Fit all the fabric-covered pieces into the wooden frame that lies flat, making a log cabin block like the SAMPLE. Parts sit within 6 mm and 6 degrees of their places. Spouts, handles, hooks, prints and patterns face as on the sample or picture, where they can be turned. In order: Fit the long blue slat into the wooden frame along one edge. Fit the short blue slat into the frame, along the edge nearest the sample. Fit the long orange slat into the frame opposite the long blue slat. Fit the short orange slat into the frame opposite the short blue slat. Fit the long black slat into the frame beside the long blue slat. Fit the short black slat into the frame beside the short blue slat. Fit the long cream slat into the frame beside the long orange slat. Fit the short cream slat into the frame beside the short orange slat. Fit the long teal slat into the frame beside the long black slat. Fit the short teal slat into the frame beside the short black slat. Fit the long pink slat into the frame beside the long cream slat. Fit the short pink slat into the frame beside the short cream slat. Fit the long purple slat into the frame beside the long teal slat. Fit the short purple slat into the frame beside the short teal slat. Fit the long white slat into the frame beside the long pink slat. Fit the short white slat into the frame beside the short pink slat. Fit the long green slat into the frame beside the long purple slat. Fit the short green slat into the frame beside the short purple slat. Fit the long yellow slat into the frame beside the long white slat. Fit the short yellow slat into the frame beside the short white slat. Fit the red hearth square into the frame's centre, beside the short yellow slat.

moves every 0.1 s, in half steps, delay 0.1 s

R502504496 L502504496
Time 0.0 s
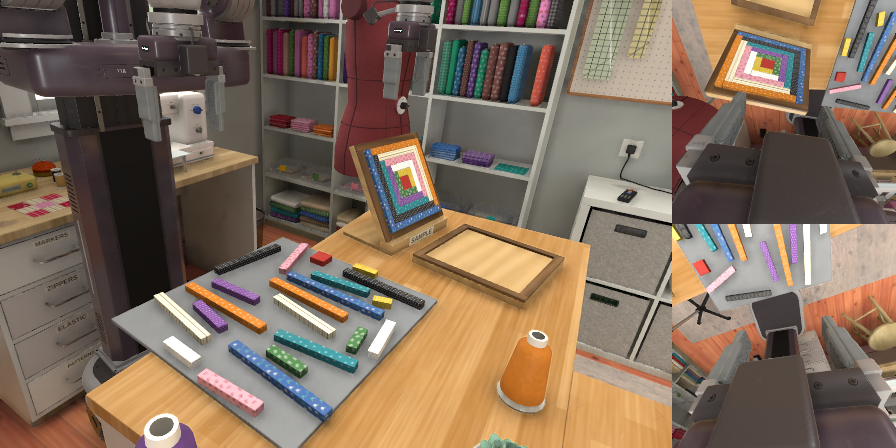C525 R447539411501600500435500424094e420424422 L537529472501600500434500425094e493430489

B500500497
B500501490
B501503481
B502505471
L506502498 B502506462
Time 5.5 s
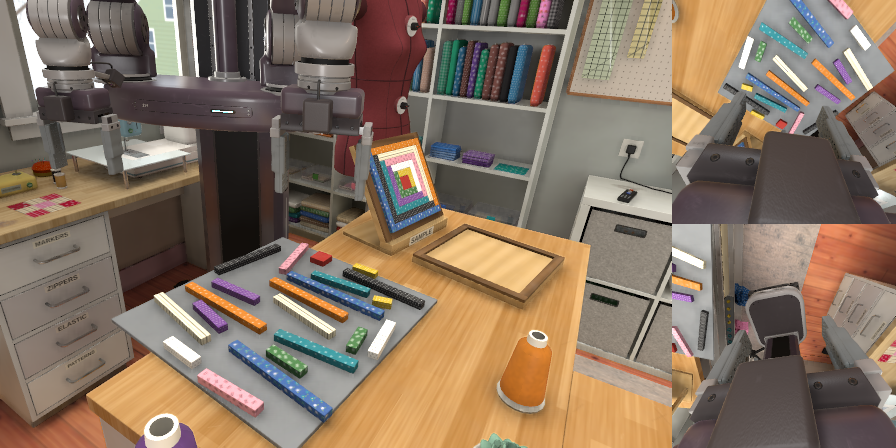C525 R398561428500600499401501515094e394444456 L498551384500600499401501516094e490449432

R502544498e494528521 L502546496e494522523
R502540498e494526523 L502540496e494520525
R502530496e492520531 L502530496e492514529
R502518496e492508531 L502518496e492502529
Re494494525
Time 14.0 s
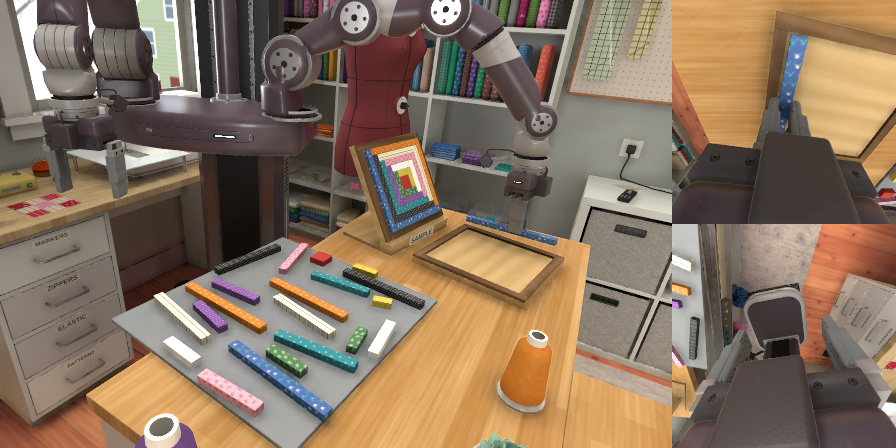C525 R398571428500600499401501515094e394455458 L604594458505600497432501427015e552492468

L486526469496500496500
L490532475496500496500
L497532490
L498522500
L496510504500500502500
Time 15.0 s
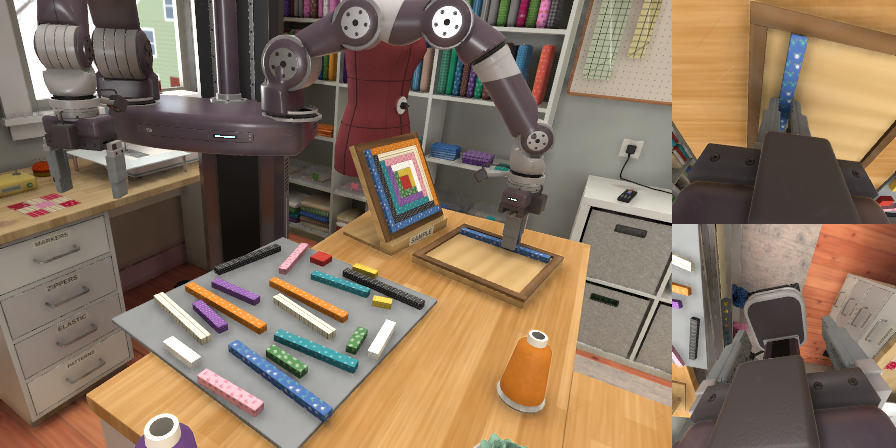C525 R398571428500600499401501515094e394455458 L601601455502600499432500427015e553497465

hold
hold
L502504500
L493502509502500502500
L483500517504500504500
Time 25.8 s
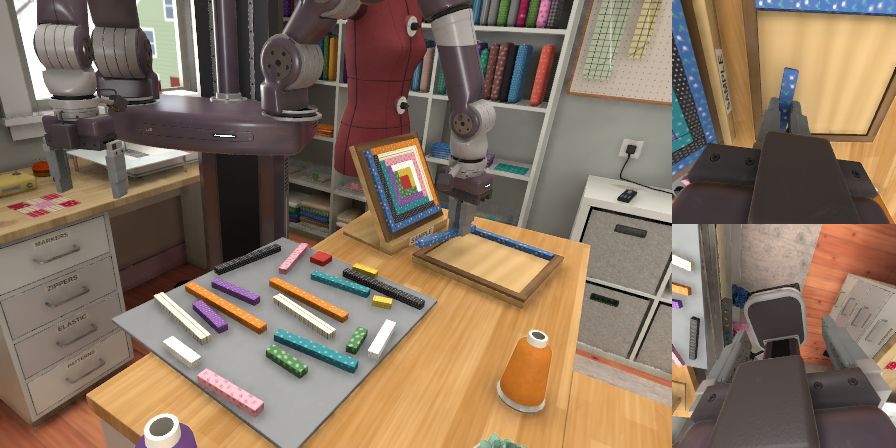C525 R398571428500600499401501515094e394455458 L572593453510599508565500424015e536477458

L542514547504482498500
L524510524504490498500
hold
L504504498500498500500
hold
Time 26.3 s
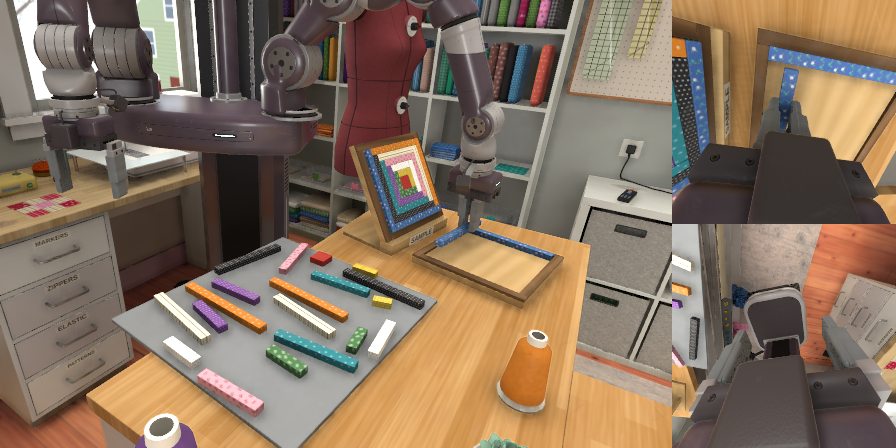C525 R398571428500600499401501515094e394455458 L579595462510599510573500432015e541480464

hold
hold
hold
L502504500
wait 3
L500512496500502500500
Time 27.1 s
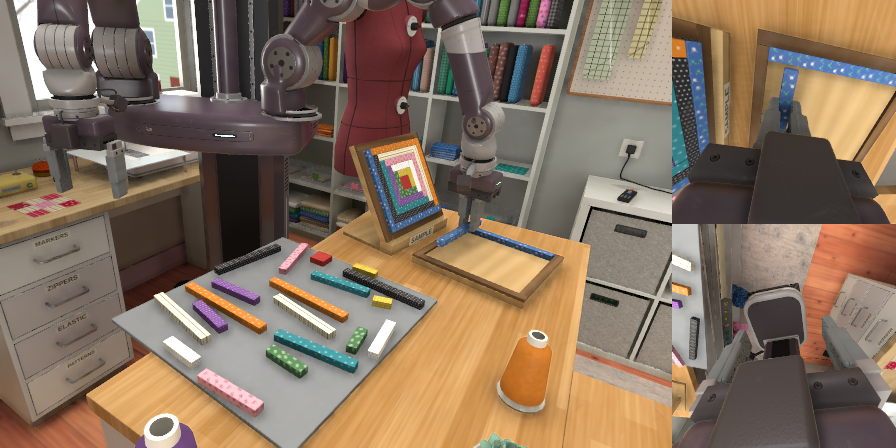C525 R398571428500600499401501515094e394455458 L579595462510599510574500433015e541480464

L498518494500502498500
L498526494
L502530498
L504522502
L508512503502500500500
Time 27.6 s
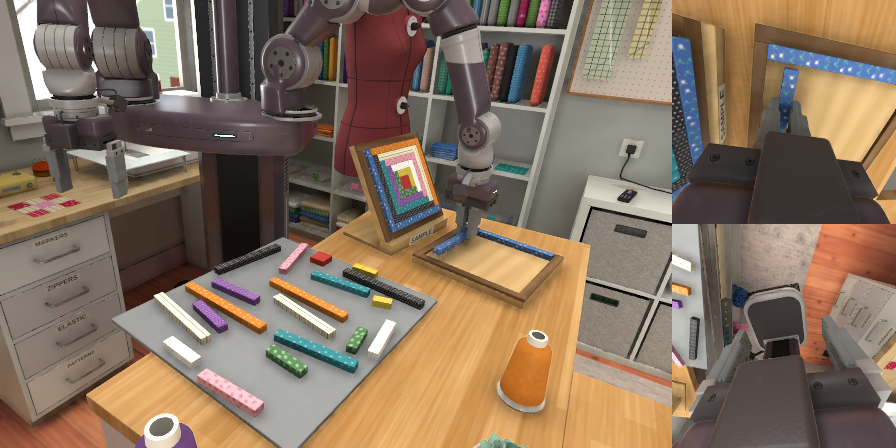C525 R398571428500600499401501515094e394455458 L579600462511599510573499432015e542483463

L506510502504500498500
L502514500504500496500
L502514496
L500514496502500500516
hold
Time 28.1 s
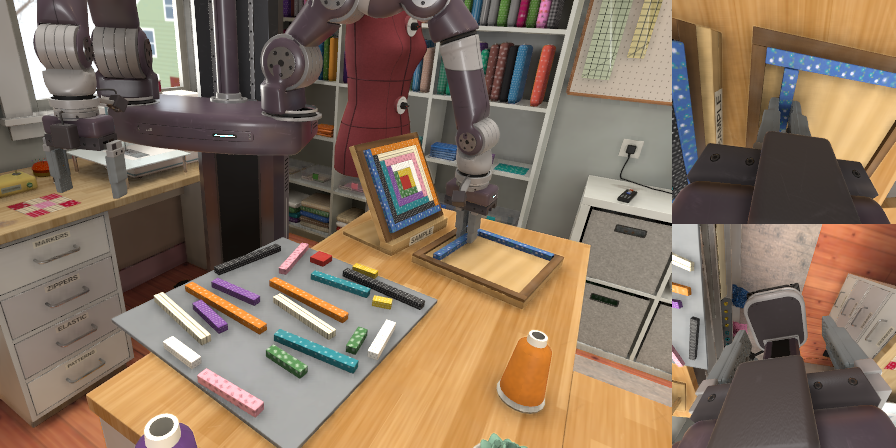C525 R398571428500600499401501515094e394455458 L579602462513598512573499432016e543486463

hold
hold
L500504494
L489502483492500507500
L478500472487500513500
L471500466483500515500
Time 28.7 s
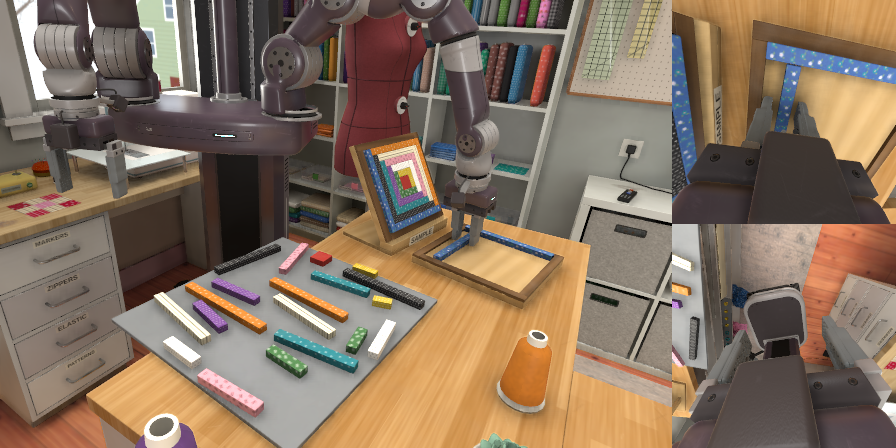C525 R398571428500600499401501515094e394455458 L578602461511599510573499432031e543486462

L471502466483500515500
L479504482489500511500
L486504497
L489504509
L487504513
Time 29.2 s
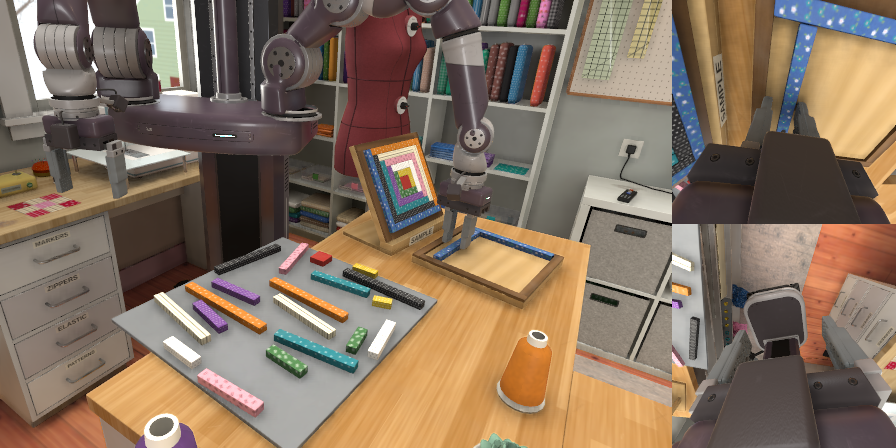C525 R398571428500600499401500515094e394455458 L571602456501600500573499432031e544484462

L483504513
L485504513
L489504509
L496504504
hold
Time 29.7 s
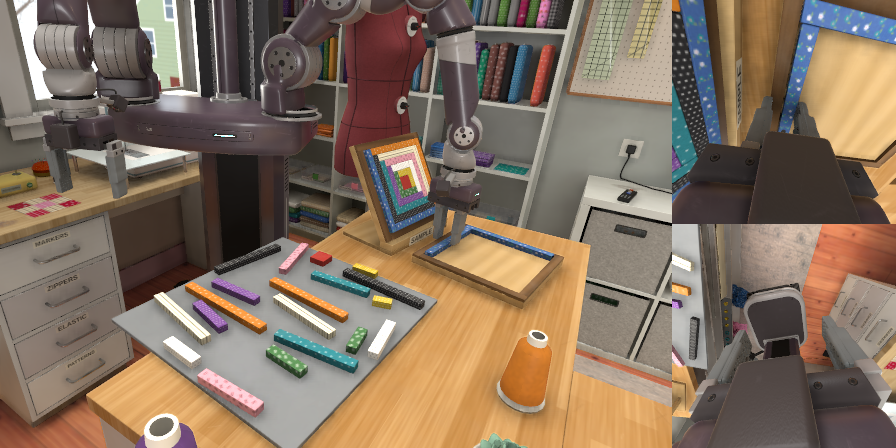C525 R398571428500600499401500515094e394455458 L567602459501600499573499432031e543482465

L500504498
hold
hold
L508500493
L511494487
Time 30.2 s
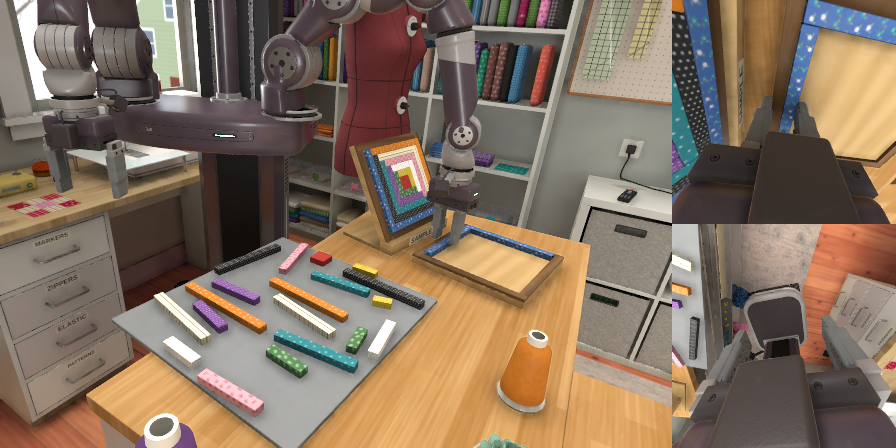C525 R398571428500600499401500515094e394455458 L567602460501600500573499432031e543482465

L509478485
L501466486500502500497
L489470481500508500500
L476482470500516502500
L458486449500524502500
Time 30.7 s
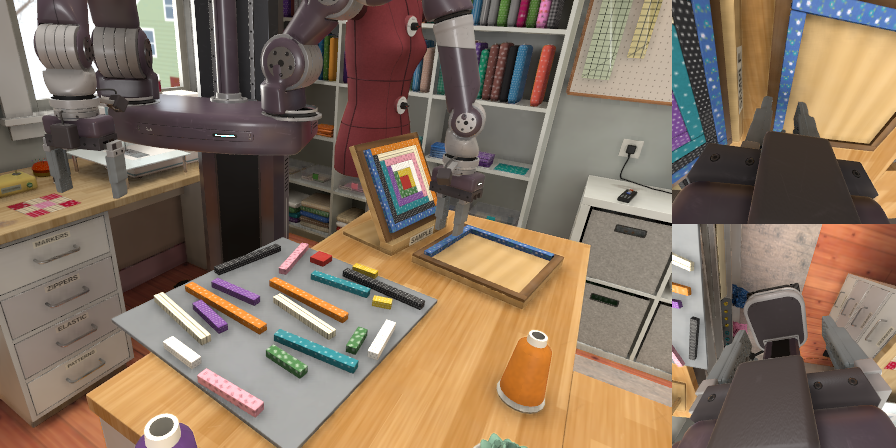C525 R398571428500600499401500515094e394455458 L566594456501600499570499429031e540477464

L443484432500532500500
L432486427500536500500
Re494486525 L428488425500536502500e451462464
L426490427500534502500
L426492427500536502500
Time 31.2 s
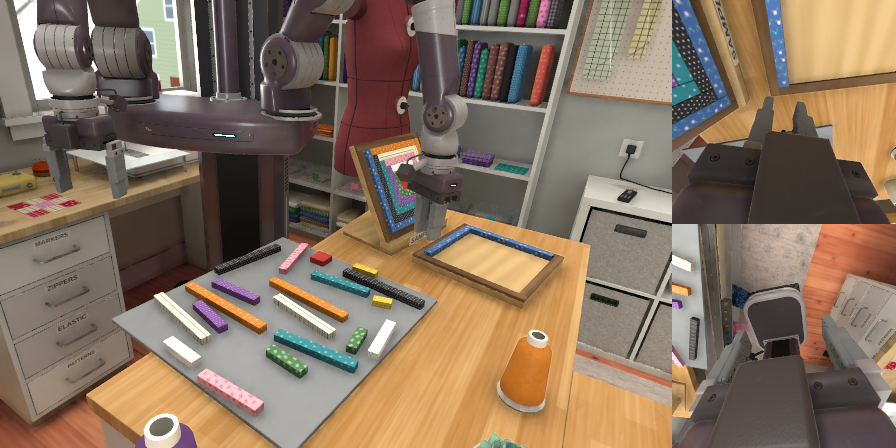C525 R398571428500600499401500515094e394455458 L549590438501600500546499411028e529471452

L425494429500536502500
L425496429498536502500
L423500432498536502500
L421502432500536502500
L419504434500536502500
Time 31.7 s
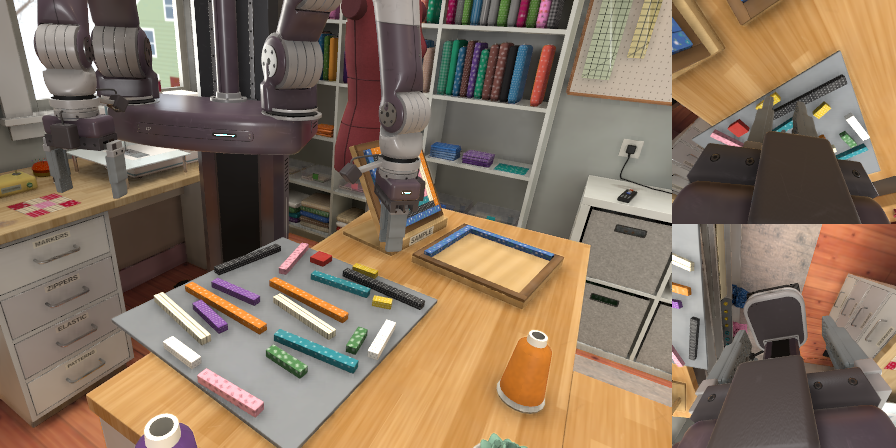C525 R398571428500600499401500515094e394455458 L528588420501600500514500401028e515468439

L417508436498536502500
L417510438498536502500
L417512438500534502500
L415516440500536502500
L413518440498536502500
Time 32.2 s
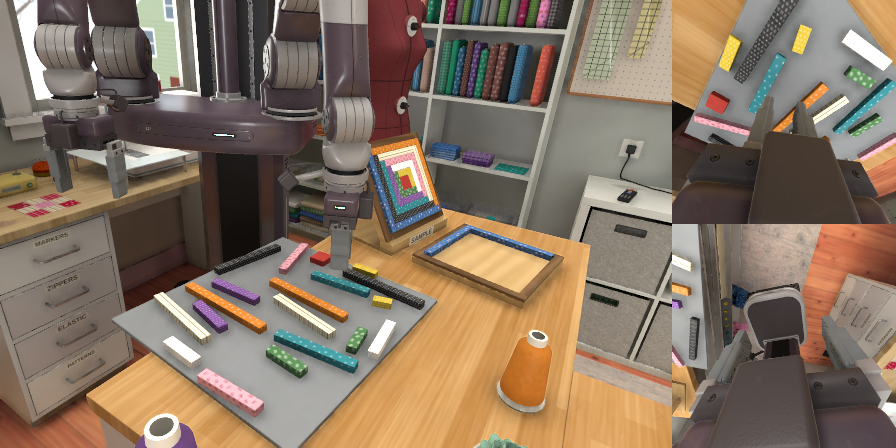C525 R398571428500600499401500515094e394455458 L505589404502600500482501402028e499470429

L414518444498536502500
L414522446500536502500
L412524446500536502500
L414526450500534502500
L429524459498528502500
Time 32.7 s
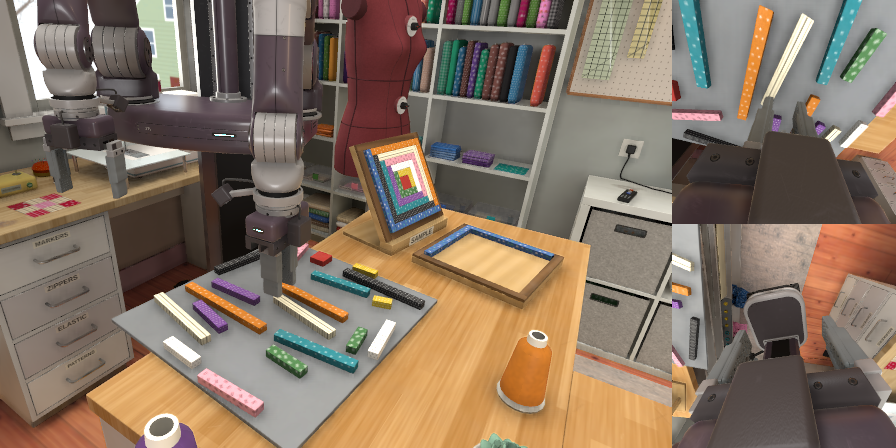C525 R398571428500600499401500515094e394455458 L481594391502600500450501413028e483477421

L450518470498520502500
L475510482498512502500
hold
L502504496500500502500
L502504496
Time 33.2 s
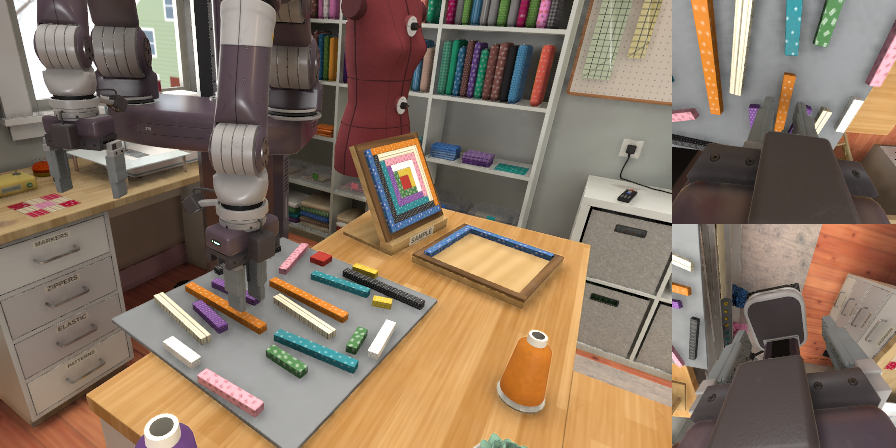C525 R398571428500600499401500515094e394455458 L472596386501600499439500420028e475481418

hold
L502508496
L502520496
L502532496500500502500
L502536494
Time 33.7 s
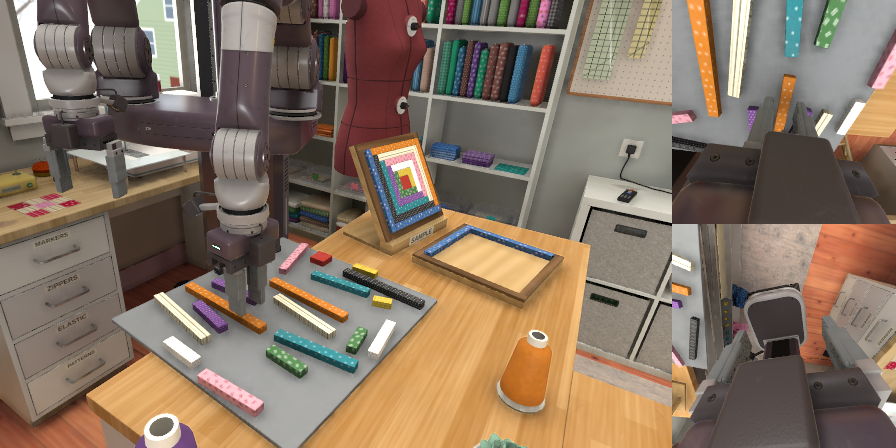C525 R398571428500600499401501515094e394455458 L472599386500600500440500420028e475482417

L502530496
L502522498
L502514496
L502508496
hold
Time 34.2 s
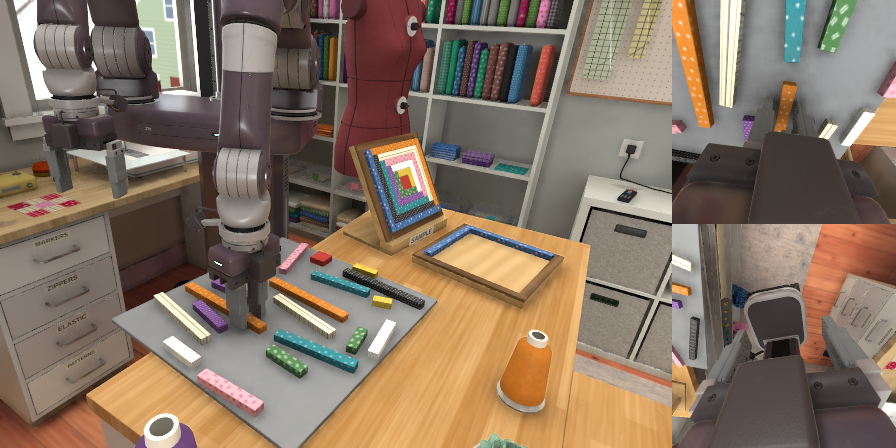C525 R398571428500600499401501515094e394455458 L472604386500600500440499420028e476487415

L502504496500500500472
hold
hold
hold
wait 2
L500492498
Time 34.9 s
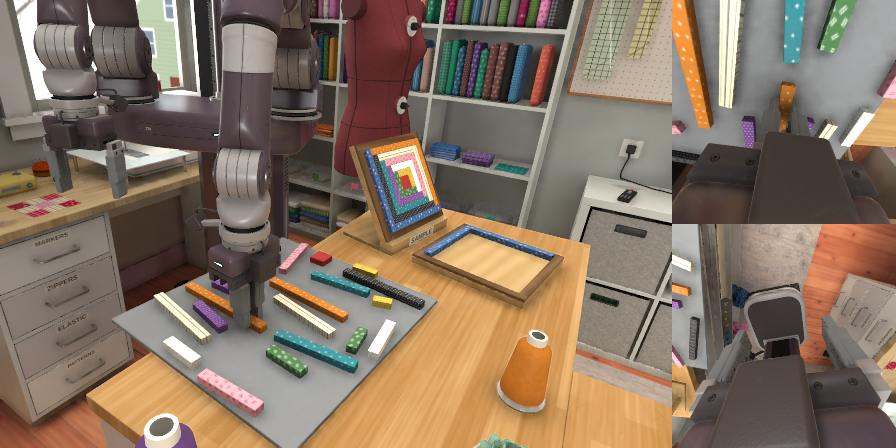C525 R398571428500600499401501515094e394455458 L472604386500600499440499420015e476488415

L500478498
L502464498
L506458498
L522468504
L547482511
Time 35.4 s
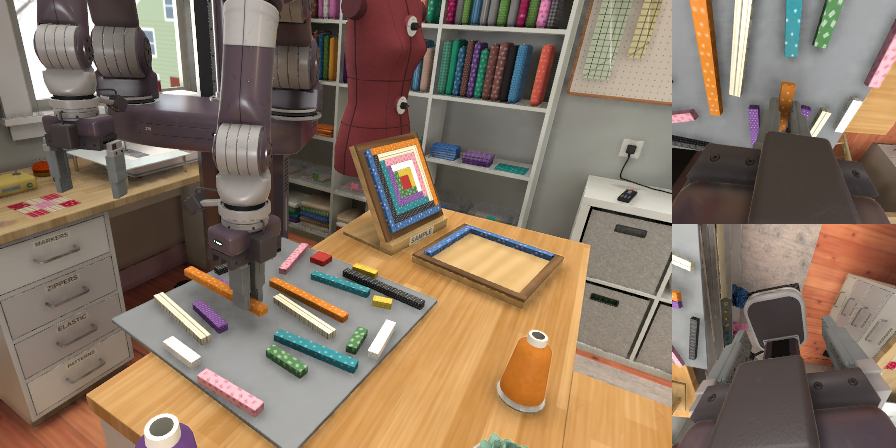C525 R398571428500600499401501515094e394455458 L472595386500600499439499420015e476481418

L574486519
L596484525500502498500
L607486530500504498500
L607488530
L607490530502502498500
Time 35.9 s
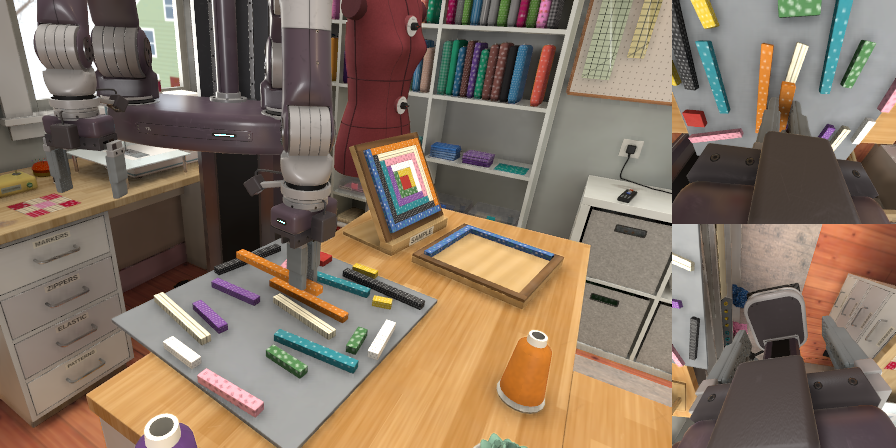C525 R398571428500600499401501515094e394455458 L495590393500600498438498422015e489475423

L609492530
L609494530500502498500
L609496530500504496500
L609500530
L611502530502502498500
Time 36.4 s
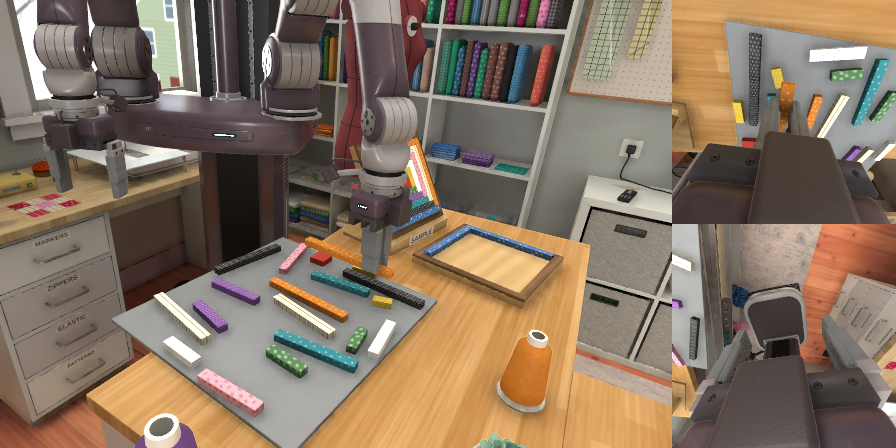C525 R398571428500600499401501515094e394455458 L524587402501600498436499423015e507472430

L611506530500502498500
L611508530500502498500
L608510528500502498500
L608512528502504496500
L611516530
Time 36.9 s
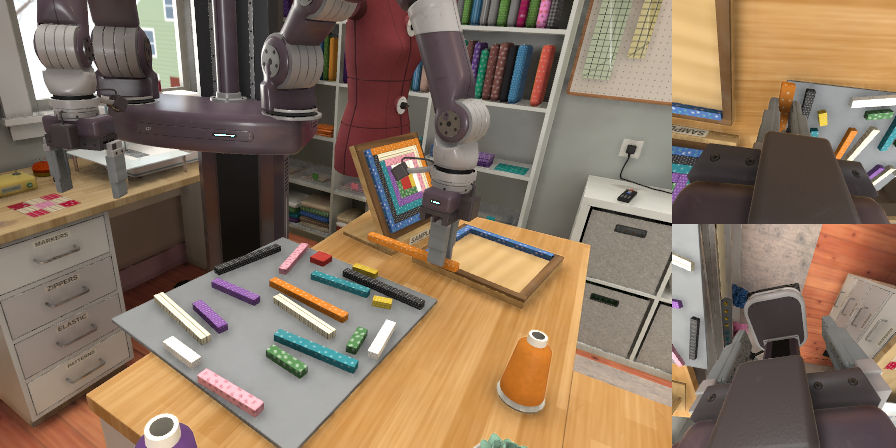C525 R398571428500600499401501515094e394455458 L552588411501600498435499424015e524476437

L611518530500502498500
L608520528500502498500
L604522526500502498500
L586520522500502498500
L563518515500502498500
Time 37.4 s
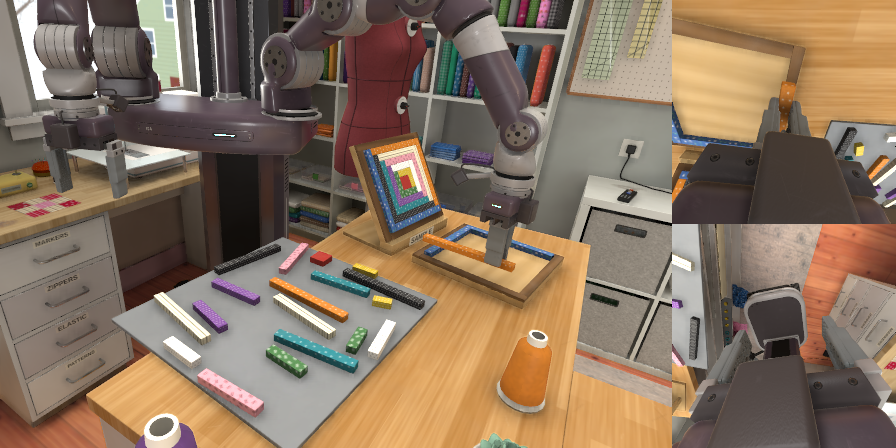C525 R398571428500600499401501515094e394455458 L580592420502600498433499426015e539486444

L537512507
L514506499
hold
hold
L508512493500500500500
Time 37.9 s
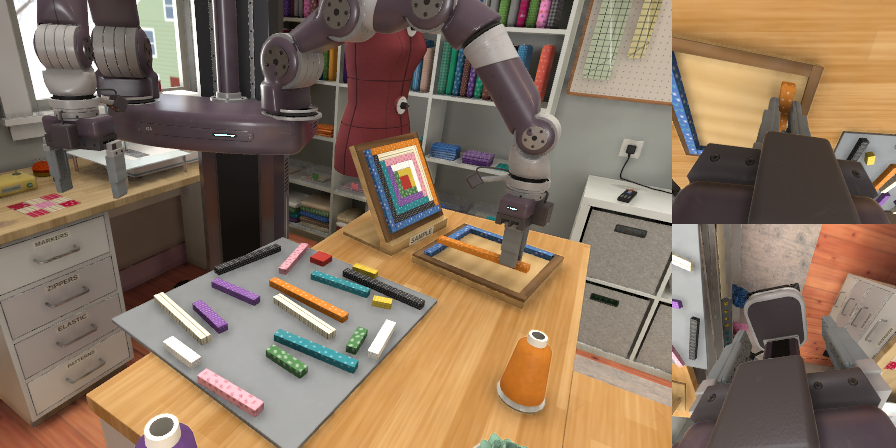C525 R398571428500600499401501515094e394455458 L586593421503600498432500427015e543491446

L509520491
L508526493
L504530496500500498500
L500522500
L496512502
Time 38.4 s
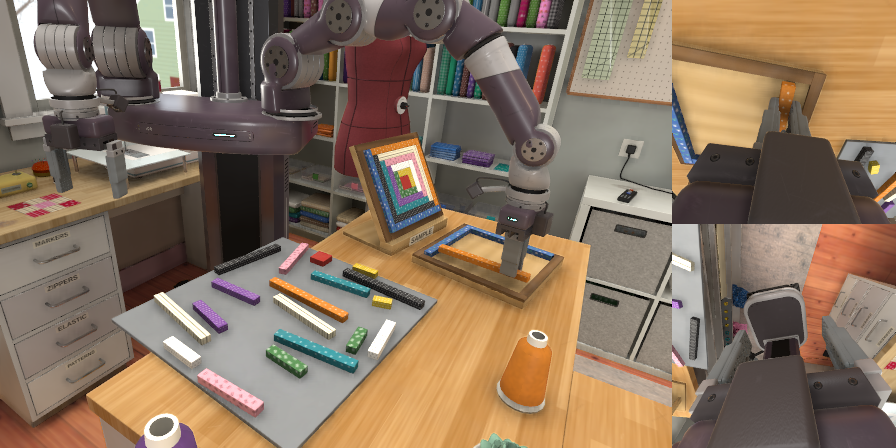C525 R398571428500600499401500515094e394455458 L587598421503600497432501427015e544495445

L498514502502500504500
L502520498504500506500
L504522496504500506500
L506516496502500502516
hold
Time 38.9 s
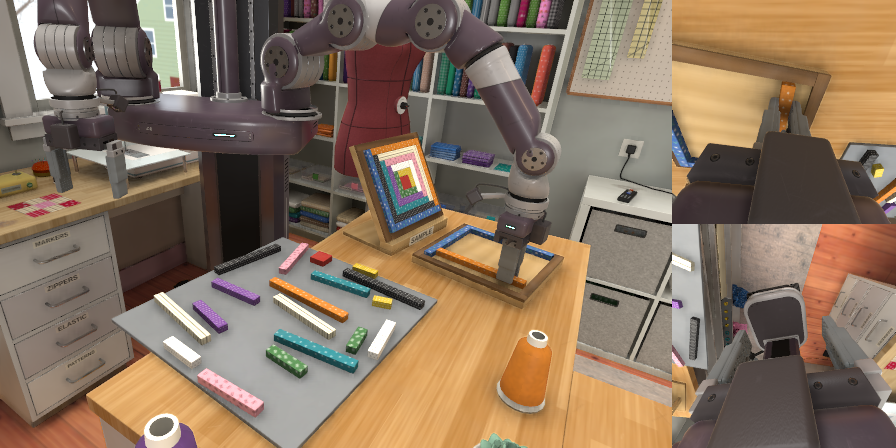C525 R398571428500600499401500515094e394455458 L586602421501600500432500427015e545498445

hold
hold
L500504498
L483504513
L464502533
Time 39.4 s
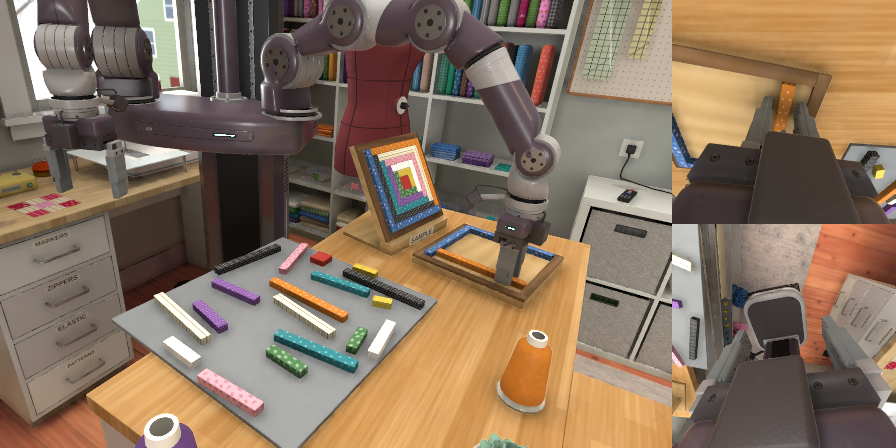C525 R398571428500600499401500515094e394455458 L586602422501600500432500427031e545498445

L457500541
L459502537
L471504518
L486504497
L489506485
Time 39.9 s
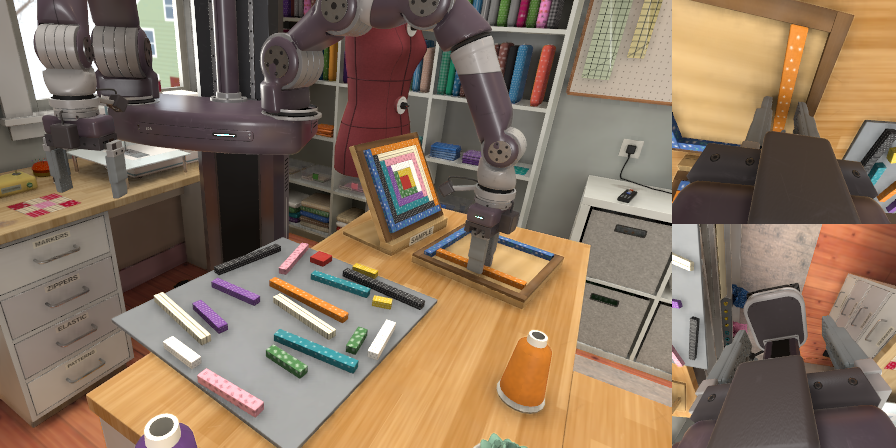C525 R398571428500600499401500515094e394455458 L575601430501600499432500427031e542490448

L489504481
L486504479
L487504481
L491504485
L497504488
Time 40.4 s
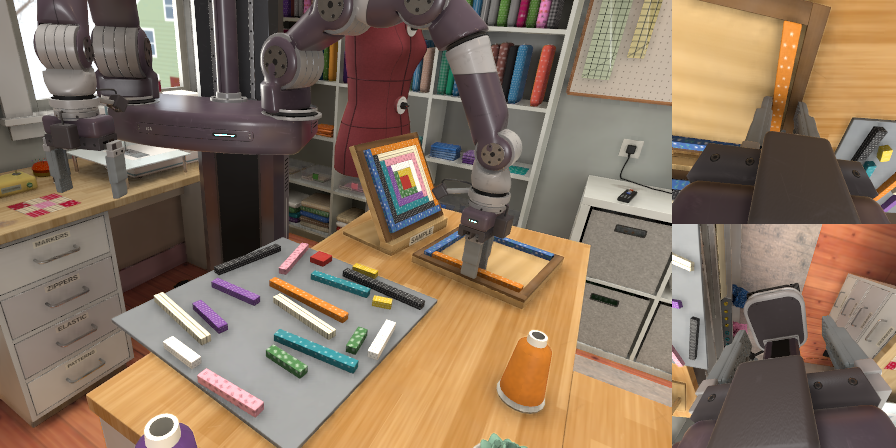C525 R398571428500600499401501515094e394455458 L572601426501600500432501427031e540490445

L500504494
hold
hold
hold
L508500503
L513494507
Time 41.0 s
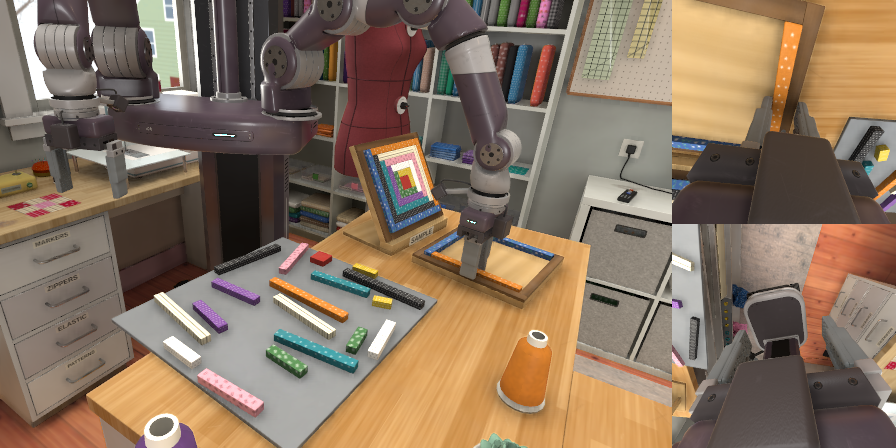C525 R398571428500600499401500515094e394455458 L571601425501600500432500427031e539489444

L508480503
L496468498500500500495
L481468491
L463476485
L436478477502498502500
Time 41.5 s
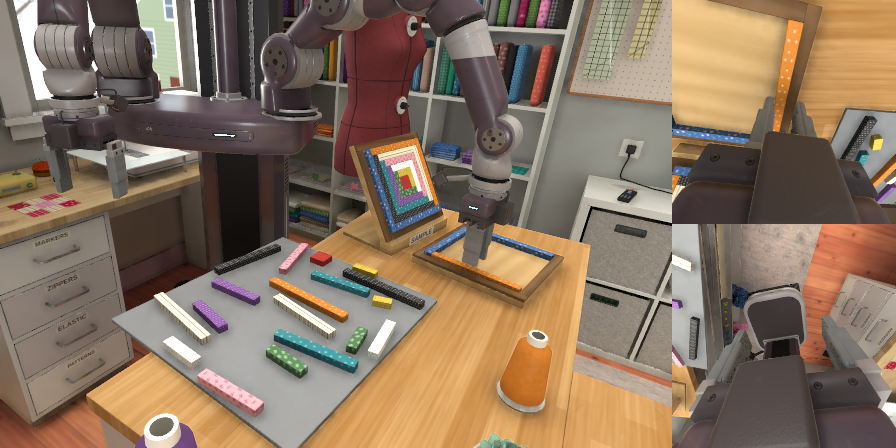C525 R398571428500600499401500515094e394455458 L570595426501600499432500427026e537484446

L413478468502496502500
L399482465500496502500
L397486464
L395492464500496502500
L395498464
